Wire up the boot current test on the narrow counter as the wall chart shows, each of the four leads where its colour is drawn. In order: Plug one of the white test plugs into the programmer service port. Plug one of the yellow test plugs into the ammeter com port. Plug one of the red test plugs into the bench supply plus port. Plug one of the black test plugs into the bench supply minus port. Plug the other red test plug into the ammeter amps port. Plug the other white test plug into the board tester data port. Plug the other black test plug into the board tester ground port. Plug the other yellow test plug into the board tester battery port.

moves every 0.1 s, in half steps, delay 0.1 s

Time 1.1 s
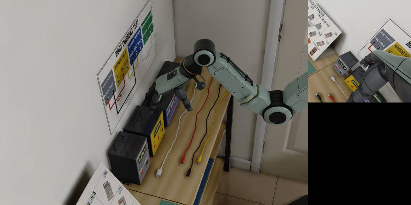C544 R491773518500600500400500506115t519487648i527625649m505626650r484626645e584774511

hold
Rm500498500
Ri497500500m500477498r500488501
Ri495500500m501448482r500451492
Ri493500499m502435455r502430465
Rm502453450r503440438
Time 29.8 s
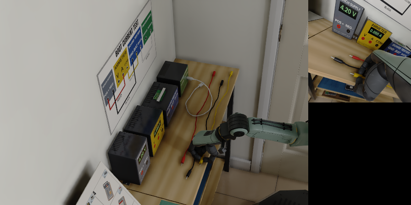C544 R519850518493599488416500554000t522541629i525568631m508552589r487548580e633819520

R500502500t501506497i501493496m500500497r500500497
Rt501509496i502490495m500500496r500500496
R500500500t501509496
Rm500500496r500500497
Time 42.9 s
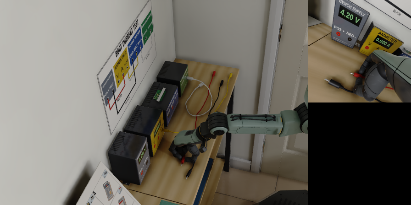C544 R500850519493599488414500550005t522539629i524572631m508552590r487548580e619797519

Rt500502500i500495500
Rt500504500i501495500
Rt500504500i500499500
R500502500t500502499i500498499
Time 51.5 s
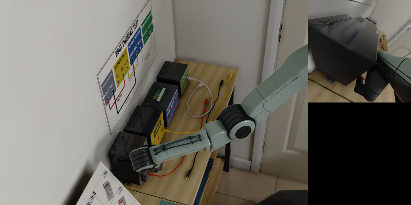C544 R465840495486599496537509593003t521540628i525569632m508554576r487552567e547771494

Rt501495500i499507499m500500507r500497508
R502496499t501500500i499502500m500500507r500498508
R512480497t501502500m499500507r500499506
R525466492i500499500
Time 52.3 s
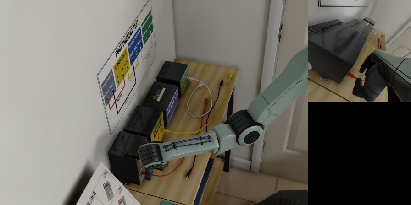C544 R471834493481598494534512593010t522536629i523577631m508553589r487548579e556781495

R548488495500482513500
R548488499504476509500
R544490508509470500500
R539496517510468493500
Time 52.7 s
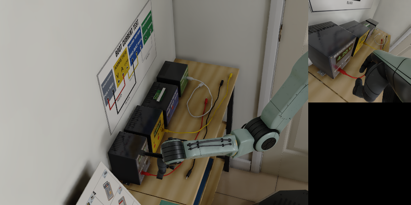C544 R480830491473596490519515597010t522536629i523577631m508552589r487548579e571793498

R535500519509470487500
R535502521509470487500
R535502521509468487500
R534502519506466490500
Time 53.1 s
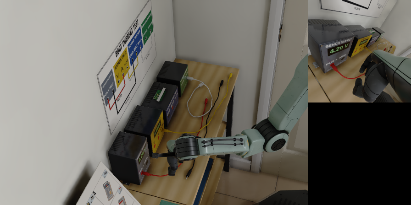C544 R488830495483598491496508600010t522536629i523577631m508552589r487548579e580798501

R531504518505466496500
R531506518502466499500
R531508518503466501500
R531510518504466503500
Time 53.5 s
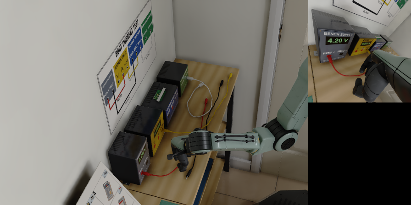C544 R496831500490599491470505595010t522536629i523577631m508552589r487548579e590803506

R531512518502466504500
R531514518501466502500
R531518518501466502500
R531522518502466504500
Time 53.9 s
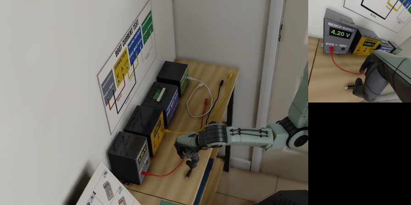C544 R503833504491599491445503584010t522536629i523577631m508552589r487548579e604808512

R528522517502466504500
R525520515501472502500
R519516511501480502500
R512510506501488502500
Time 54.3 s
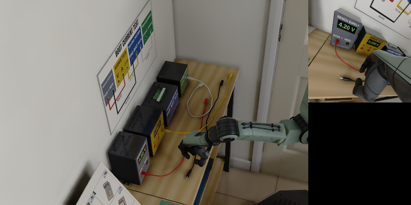C544 R509838507492599489426501567010t522536629i523577631m508552589r487548579e618809518

hold
hold
hold
R486514485
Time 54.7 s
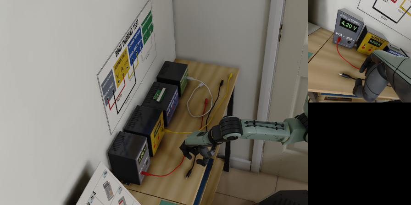C544 R511839508491599489423500563010t522536629i523577631m508552589r487548579e621809519

R475528470
R475536470
R483538479500498500500
R493534490
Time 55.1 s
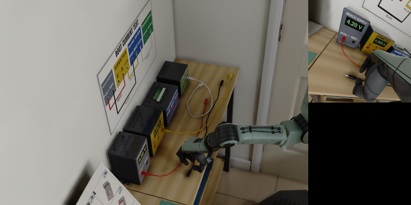C544 R507844503492599490423500563010t522536629i523577631m508552589r487548579e618809517

R499526498
R500514500
R500504500
hold
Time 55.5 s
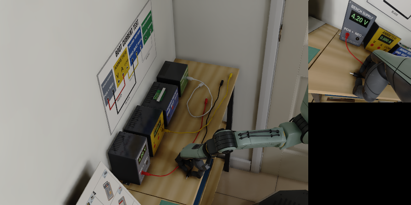C544 R506850502492599489422500563010t522536629i523577631m508552589r487548579e618809517

hold
R500500500t500501500i500498500
Rt500504500i501495500
Ri501495500
Ri501495500
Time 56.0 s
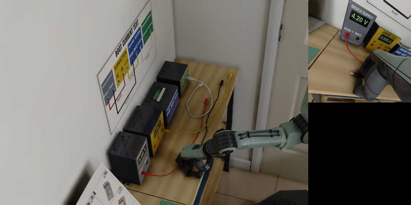C544 R506850502491599489422500563007t522538629i524574631m508552589r487548579e618809517

Rt500502500i500495500
Ri500495500
Rt500502500i501495500
Rt500504500
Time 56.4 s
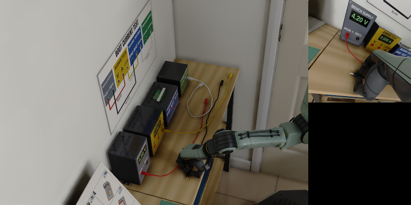C544 R506850502491599489422500563001t522540629i524569631m508552589r487548579e618809517

Rt500501499i500498498
R500502500t500504498i500496497m500500498r500501498
Rt501507496i501493495m500500496r500500496
Rt501508496i502492496
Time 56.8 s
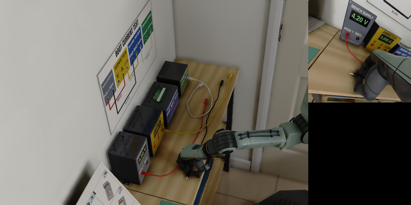C544 R505850502491599489422500563000t522541628i525567630m508553588r487549578e618809517

Rt501509496i501492496m500500496r500500497
Rm500500496r500500497
R500502500i501492496r500500497
Rm500500496r500501497
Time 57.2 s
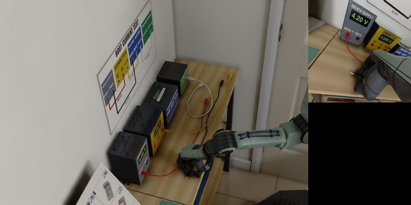C544 R505851502491599489422500563000t522542628i525567630m508553583r487548574e618809517

Rm500500496r500501497
R500500500
Rm500500497r500501497
Rm500501497
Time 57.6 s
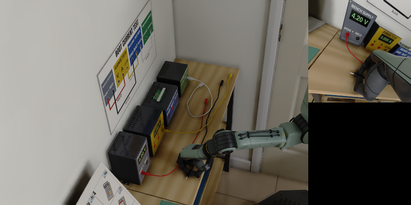C544 R506851502491599489422500563000t522542628i525566630m508553579r487549570e618809517

hold
Rr500502499
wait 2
R500492500e500492500
R500478500e500480500
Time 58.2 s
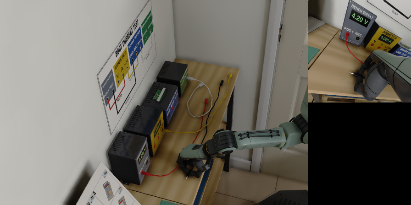C544 R505851502491599489422500563000t522542628i525566630m508554576r487552568e618809517

R500472500e500472500
R500480500e500478500
hold
hold
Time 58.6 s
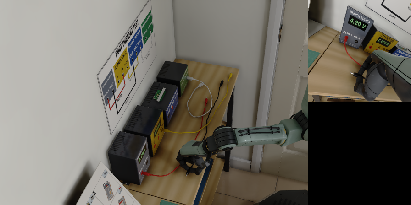C544 R505846502491599489422500563000t522542628i525566630m508554576r487552568e618805517

hold
R500498500
hold
R500490500500504500500t502513494i502488494r500499500
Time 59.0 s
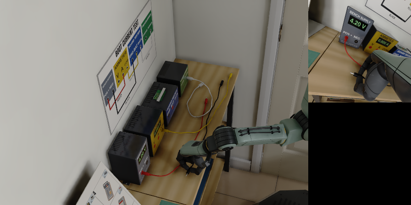C544 R506846502491599489422500563000t522542628i525566630m508554576r487552568e618805517

R496468500498510501500t503520489i504481488m500500501r500499501
R489452501498518501500t504522487i505479486
R485446501498528501500t503523487i505478486m501500500r499500500
R480452501500532500500m500500499
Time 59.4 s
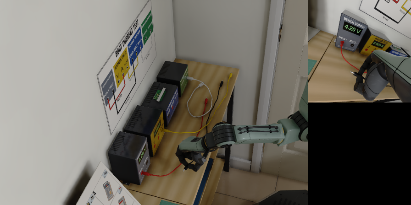C544 R504838502489599489429500571000t523543628i525566630m508554577r487551569e615804516

R479464501500534500500r500501499
R480476501498534501500i505478485
R480484501499534503500
R480488501501536502500
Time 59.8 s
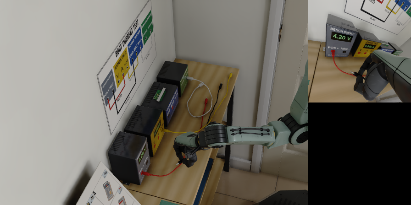C544 R499831502485599491450500587000t523543628i525566631m508554576r486552568e604803512

R480492501501536502500
R480494501499534503500
R482496500498534501500
R483500501500534500500
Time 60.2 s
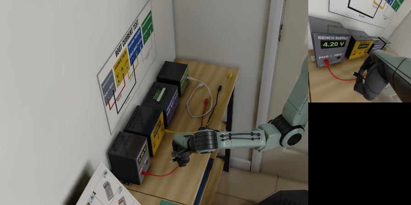C544 R495829503482598495476500597000t523543628i525566631m508554576r486552568e595800508

R483502501501534502500
R482504500501534502500
R482510500499534503500
R480516501499534503500
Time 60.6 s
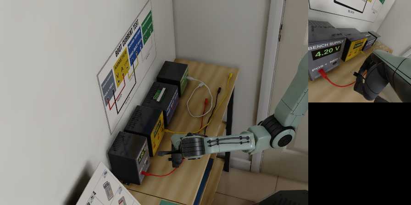C544 R491830503479598501502500600000t523543628i525566631m508554576r486552568e585796503

R479524501501534502500
R480530501501530502500
R482534500500524500500
R487530500498516501500
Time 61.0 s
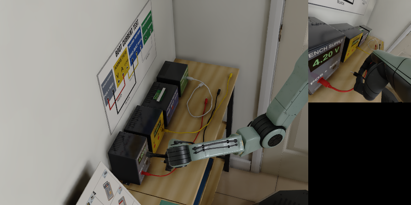C544 R486836503479598506526500596000t523543628i525566631m508554576r486552568e575791500

R496516500498508501500
hold
hold
R483502501497504495500
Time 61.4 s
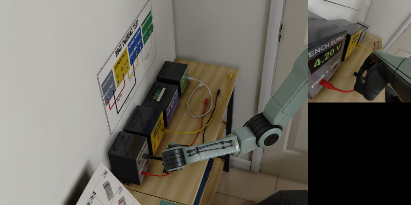C544 R485839503479597507532500595000t523543628i525566631m508554576r486552568e572789499

R462504505497510488500
R452504507496512487500
R455504508495510489500
R468500507497506493500
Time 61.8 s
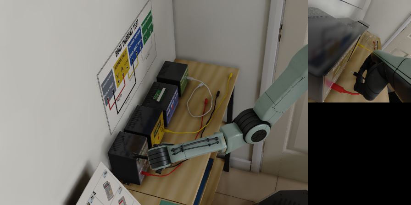C544 R478841504487599506539500592000t523543628i525566631m508554576r486552568e561781498

R481496507
R487498504
R490500503
R491500504
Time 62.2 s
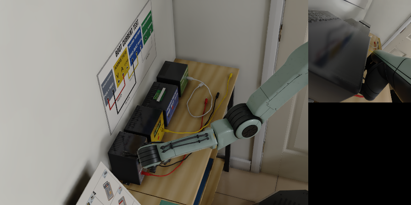C544 R473840506490599505540500592000t523543628i525566631m508554576r486552568e553774497

R491498504
R495498503
hold
hold
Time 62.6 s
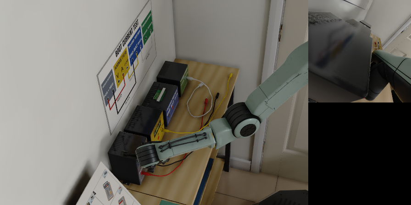C544 R472840506489599505540500592000t523544628i525566631m508554576r486552568e551773498

R494498501
R490498503
R487498504
R487498504
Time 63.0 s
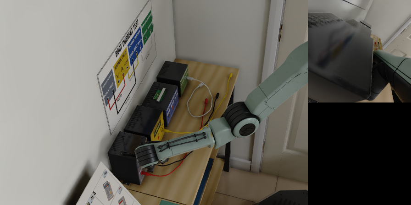C544 R471840506489599505540500592000t523544628i525566631m508554576r486552568e551772497

R484496503
R482494504
R480496505
R478496504
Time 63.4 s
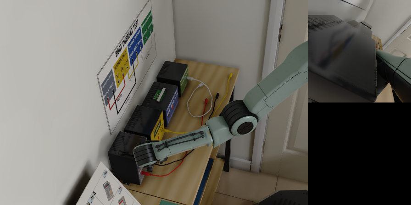C544 R470840507490599505540499592000t521544628i525566631m508554576r486552568e549770497

hold
hold
R487496502
hold
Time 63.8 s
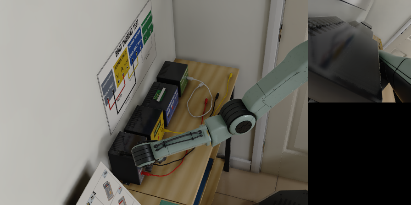C544 R469840507490599505540499591000t520544628i525566631m508554576r486552568e547768497

Rt504517491i504482489
R496496500t501506497i501493497
R502498499t500499500i500499500
Ri500501500
R502500499t500499499
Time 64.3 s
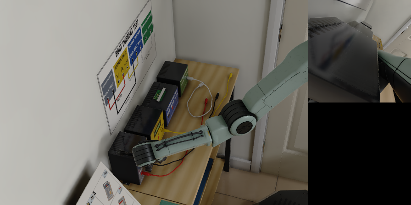C544 R469840507489599505540500591000t520543629i524567632m508554576r486552568e548770498

Ri500501499
Rt500497500i500503499
Rt501493501i499508499m500499504r500498503
R500500500t502492501i499509499m500498508r500499506
Rt502495500m500498509r500499506
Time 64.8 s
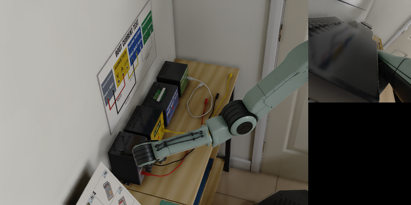C544 R469840507489599505540500592004t520539628i524571631m508553577r486551568e549770498

Ri500502500m500500507r500499507
Rm500501506r500499505
R499498498t501498501r500498505
R500490500e497484499
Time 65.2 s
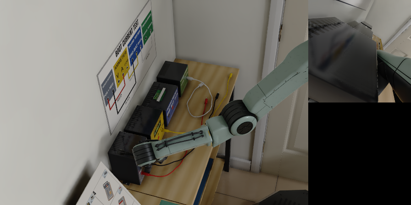C544 R469840507489599505540500592010t522536628i524577631m508552587r486550577e549770498

R500474500m500500501e497468499
R500460500t500501500e500460500
R502450499e503462501
R503450501e503462501
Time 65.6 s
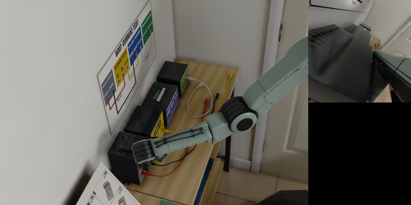C544 R469834507489599505540500592012t523534629i524577631m508552589r486548579e549764497

R501456502e500458500
R498458501e498456501
R498458501e498458501
R500458500e500460500
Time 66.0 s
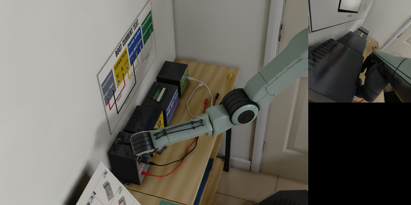C544 R469824507489599505540500592011t523535629i524577631m508552589r486548579e549755498

R502460499e500460500
R502460499e500460500
R500462500e500460500
R500468500e498458501
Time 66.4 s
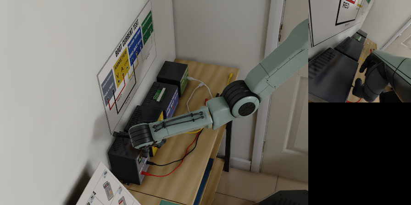C544 R469815507489599505540500592011t523535629i524577631m508552589r486548579e549746498

R500480500e497462499
hold
hold
hold
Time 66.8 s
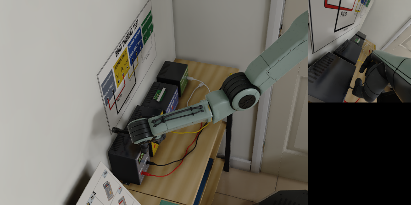C544 R469810507489599505540500592011t523535629i524577631m508552589r486548579e548739497

hold
hold
R523498493
R547500487
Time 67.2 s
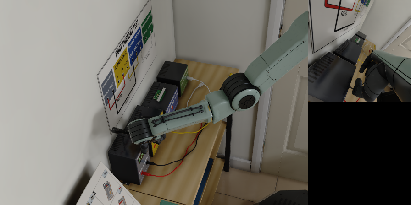C544 R470810507489599505540500592011t523535629i524577631m508552589r486548579e548739497

R556504491498500505500
R556504497497500508500
R558506505498500510500
R558514532498506510500
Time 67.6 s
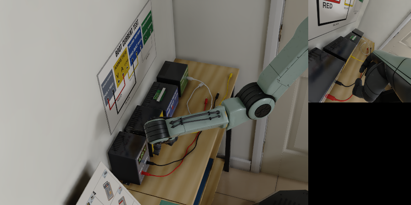C544 R482811505485599503540503592011t523535629i524577631m508552589r486548579e562752499

R559524563496516511500
R555528578498522510500
R551528584499524507500
R549526583499524503500
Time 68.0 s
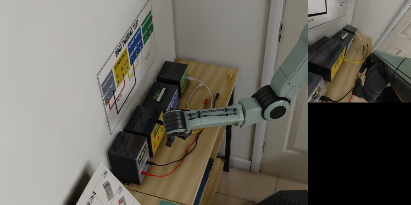C544 R495816521477597504552509585011t523535629i524577631m508552589r486548579e579765509

R546526582498526501500
R544528583500528500500
R544528583501530497500
R542526584501530497500
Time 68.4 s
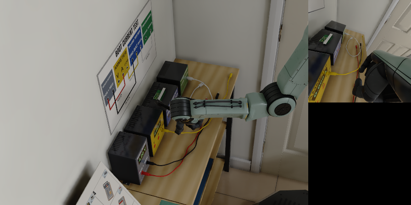C544 R504822537477597507567510574011t523535629i524577631m508552589r486548579e585767515

R541526585500530496500
R540526583500530496500
R537524582500530496500
R539524581500530491500
